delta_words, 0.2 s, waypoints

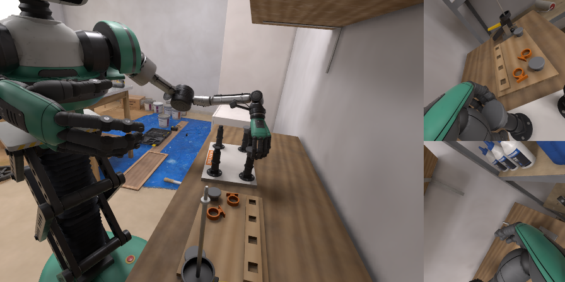R -136 93 303, 72 3 69, 63 39 -67, 96, tips 15 -12 123, 21 106 124, 4 106 125, -13 107 122, -28 104 102. L 196 365 715, 0 100 1, -9 -1 100, 47, tips 15 -17 124, 22 -78 125, 4 -78 126, -13 -77 122, -28 -80 110. Base. Camera 503, 4 42 91, 100 -9 0

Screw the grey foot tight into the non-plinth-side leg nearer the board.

R right 0 tipaway 0 L left 1 up 3 ccw 24 tipright 1 open 1t500501500i500500500m500500500r500499500l500500499 B500500500
